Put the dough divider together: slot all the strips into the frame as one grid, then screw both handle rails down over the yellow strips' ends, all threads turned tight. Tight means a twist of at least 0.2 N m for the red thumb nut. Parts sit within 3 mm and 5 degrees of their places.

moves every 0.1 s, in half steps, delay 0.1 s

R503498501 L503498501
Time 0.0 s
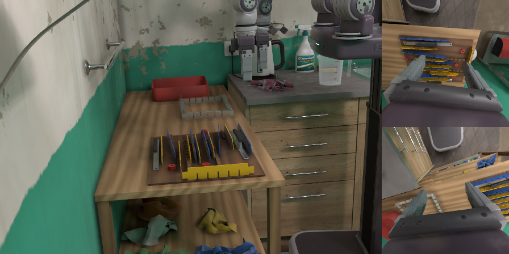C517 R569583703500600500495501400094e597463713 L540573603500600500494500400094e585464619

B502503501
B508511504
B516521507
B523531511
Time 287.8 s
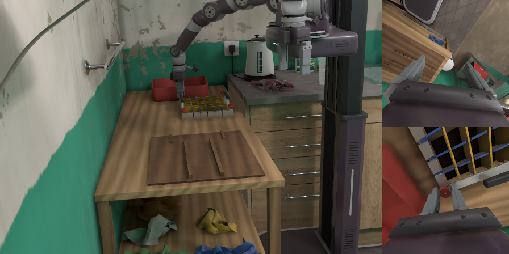C517 R481633798501600501506500400032e525529773 L573566578500600500542500409094e589453617

R502498499500388500500
R502498499500388500500
R503498501500388500500
R503498501500388500500
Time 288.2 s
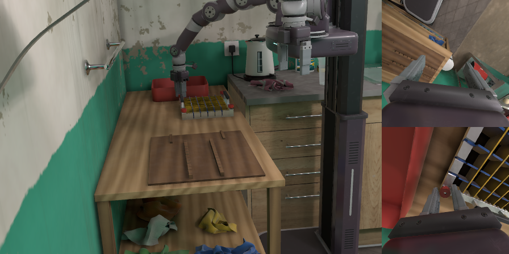C517 R481633798501600500578500438032e525529773 L573566578500600500542500409094e589453617

R502498499500390500500
R502498499500388500500
R500498500500388500500
R500498500498390501500
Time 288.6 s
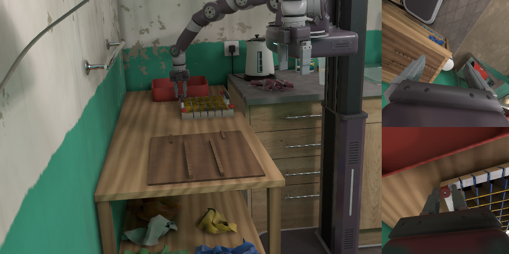C517 R481633798501600501599499516032e525529773 L573566578500600500542500409094e589453617

R502498499498388501500
R504498499501402502481
R502498499501476502500
R500498500500560500500
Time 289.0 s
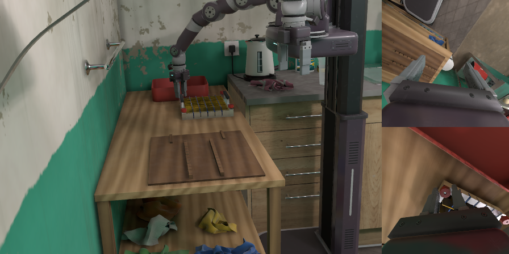C517 R481633798501600500575499567024e525529773 L573566578500600500542500409094e589453617

R503498501500598500500e495496504 Le499500498
R503498501500604500500
R503498501500604500500
R503498501500604500500
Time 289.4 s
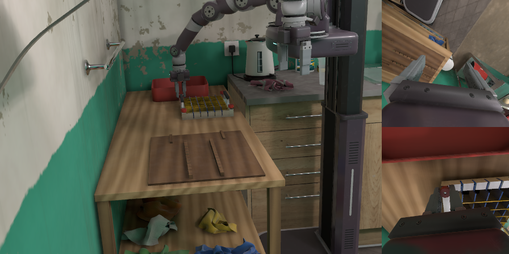C517 R481633798501600500600499498023e525528773 L573566578500600500542500409094e589453617

R503498501500604500500
R503498501500604500500
R503498501500606500500
R503498501500604500500
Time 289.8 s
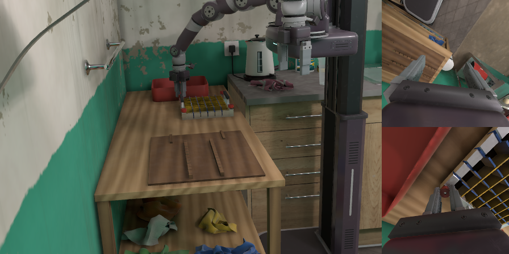C517 R481633798501600500577500436023e525528773 L573566578500600500542500409094e589453617

R503498501500604500500
R503498501500604500500
R504498501500606500500
R504498499500604500500
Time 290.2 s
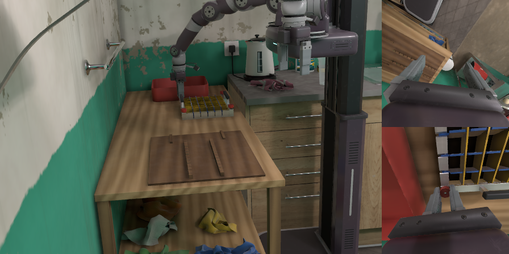C517 R481633798500600500499500400023e525528773 L573566578500600500542500409094e589453617

R504498499500602500500
R504498499499604498500
R504498499499606498500
R504498499500604500500
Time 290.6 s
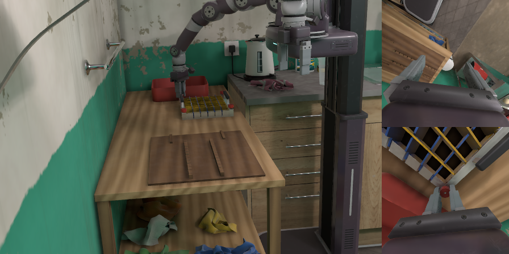C517 R481633798501600500437501423023e525528773 L573566578500600500541500409094e589453617

R504498499500602500500
R504498499500604500500
R504498499500604500500
R502496499500604500500
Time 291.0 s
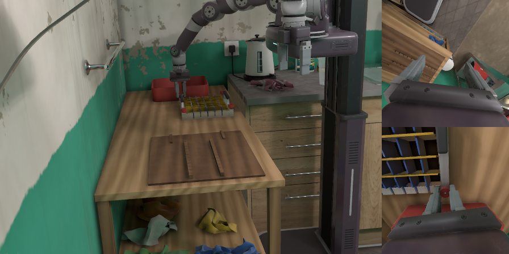C517 R481633798500600500401500489023e525528773 L573566578500600500541500409094e589453617

R502498499499604498500
R502498499499598498500
R502498499500562500500
hold
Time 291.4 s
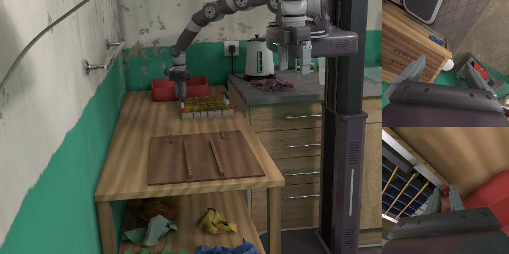C517 R481633798501600500419501558024e525529773 L573566578500600500542500409094e589453617

R502498499500506500500
hold
R502498499500508500500
R502498499500530500500
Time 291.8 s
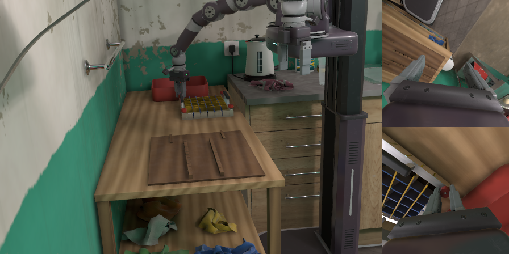C517 R481633798501600500420501560023e525529773 L573566578500600500541500409094e589453616

R502498499500550500500
R502498499500538500500
R502498499500516500500
hold
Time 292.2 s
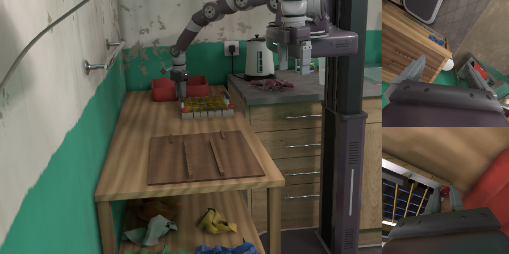C517 R481633798501600500436500577024e525529773 L573566578500600500542500409094e589453616

hold
R502498499500504500510
R502498499500502500508
hold
hold
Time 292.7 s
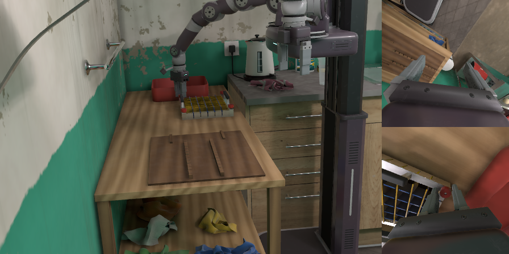C517 R481633798501600500436501577032e525529773 L573566578500600500541500409094e589453617

R502490499
R502480499
R502462499
R503442501
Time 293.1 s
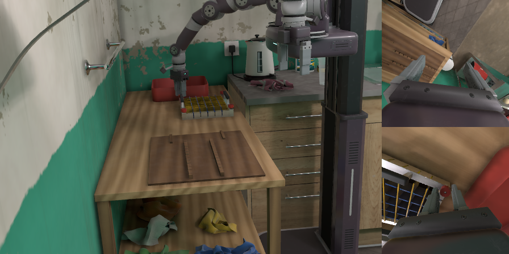C517 R481630798501600500437500577032e525525773 L573566578500600500541500409094e589453617

R503428501
R502428499
R502440499
R502458499
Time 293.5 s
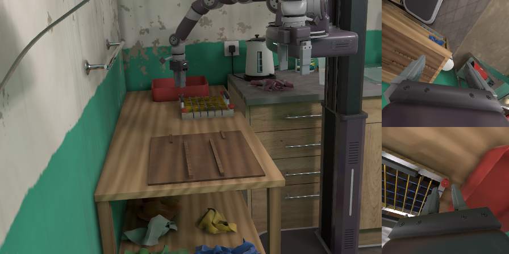C517 R481616798500600500437500577032e525511773 L573566578500600500542500409094e589453617

R502478499
hold
hold
hold
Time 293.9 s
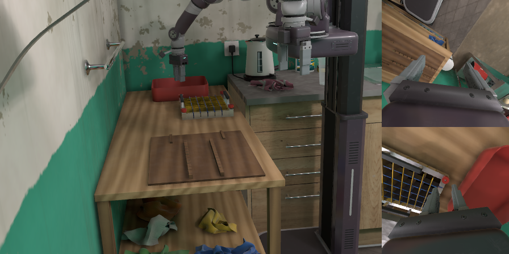C517 R481612798501600500437500577032e526509773 L573566578500600500541500409094e589453616

B499500500
B490500500
B476501500
B465502500
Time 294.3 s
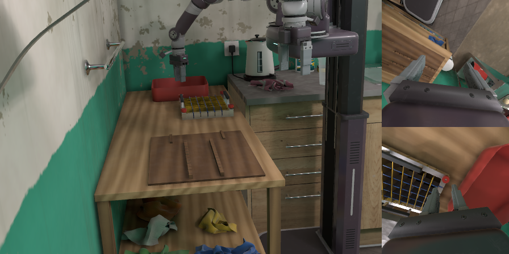C517 R484613798502600500437501577032e530509773 L575566578501600500541499409094e594453617

B463502500
B472501500
B487500500
hold
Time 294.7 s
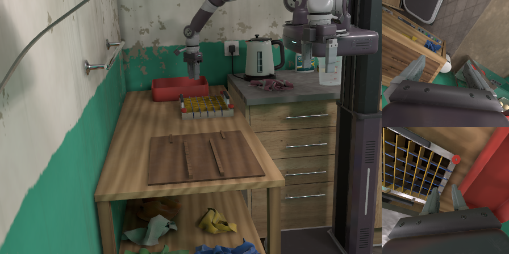C517 R500611799500600500437500577032e542509773 L593565578499600500541500409094e606453617

hold
hold
hold
hold
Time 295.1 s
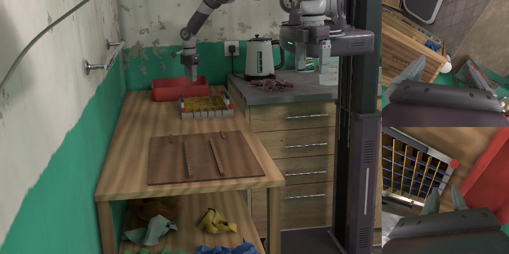C517 R496613799501600500437501577032e541509773 L587566578501600500541499409094e605453617

hold
hold
hold
R496500499
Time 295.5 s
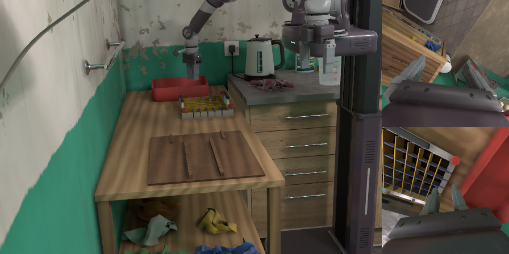C517 R497612799501600500437500577032e542509773 L589566578500600500541500409094e605453617

R502498499 L498500501500500500460
R506498500500496500500 L493504509500498500460
R511498500500488500500 L481510518500498500460
R515498501500480500500 L455518533500496500478
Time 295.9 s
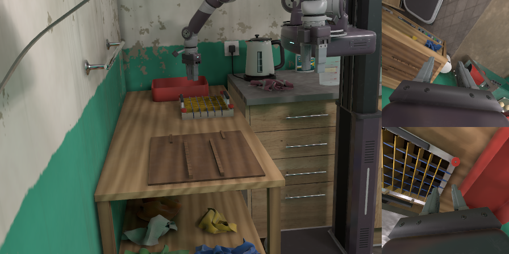C517 R498613799501600500434501575032e542509774 L586567580501600500542499409037e604453617

R518498502500472500500 L433526545
R522500503500466500500 L422532556501494502500
R524500502500464500500 L419534563501492502500
R526500501500462500500 L421536571501492502500
